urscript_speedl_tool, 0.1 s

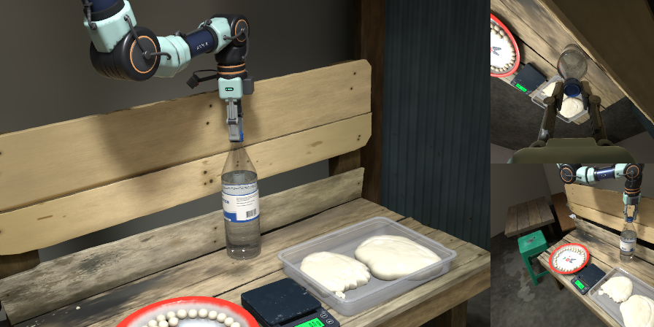R -45 422 1340, 1 100 0, 18 0 98, 30. Camera 742, -2 35 94, 100 6 0

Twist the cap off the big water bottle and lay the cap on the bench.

speedl(in_tool([0.000, 0.000, 0.000, 0.01, -0.02, -1.98]), a=5)
rq_move(254)
